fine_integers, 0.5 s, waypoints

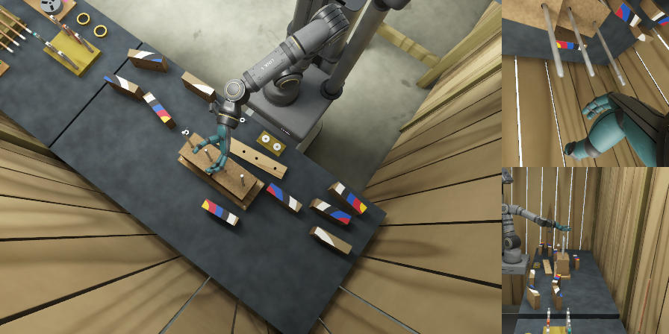R 496 6 379, 96 -23 13, 27 81 -52, 54, tips 13 6 104, 18 73 105, 3 73 105. Base. Camera 574 231 1296, -16 -11 -98, -60 80 0
49643,643,37871,-2328,14528,-6462,5435,1267,580,10433,1768,7285,10511,325,7264,10500,0,0,0

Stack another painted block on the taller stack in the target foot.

55381,7263,34872,5137,17787,-7229,5469,1184,513,10412,1747,7301,10514,333,7220,10467,7,12,0
